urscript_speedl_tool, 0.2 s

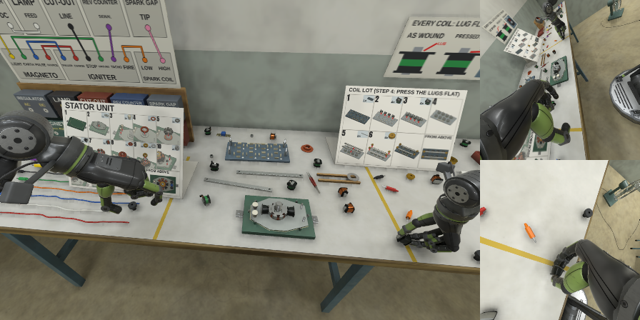R 469 551 307, -47 87 17, 82 50 -27, 20, tips 15 28 124, 24 62 126, 6 64 125, -10 41 57, -22 41 52. L -221 377 277, 0 100 -1, -96 0 -27, 37, tips 15 -11 114, 15 -83 115, 6 -43 74, -10 -40 66, -21 -39 60. Base. Head 6 41. Camera 1382, 0 66 75, 100 0 0

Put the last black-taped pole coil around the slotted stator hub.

speedl(in_tool([0.002, -0.053, -0.093, 0.00, 0.00, 0.00]), a=5) # right
rq_move(241) # right
set_thumb([0.000, 0.000, 0.000]) # right
set_index([0.000, 0.000, 0.000]) # right
set_middle([0.000, 0.000, 0.000]) # right
set_ring([0.000, 0.000, 0.000]) # right
set_little([0.000, 0.000, 0.000]) # right
speedl(in_tool([0.000, 0.000, 0.000, 0.00, 0.00, 0.00]), a=5) # left
rq_move(155) # left
set_thumb([0.000, 0.000, 0.000]) # left
set_index([0.000, 0.000, 0.000]) # left
set_middle([0.000, 0.000, 0.000]) # left
set_ring([0.000, 0.000, 0.000]) # left
set_little([0.000, 0.000, 0.000]) # left
set_base([0.000, 0.000, 0.00])
set_head([0.00, 0.00])
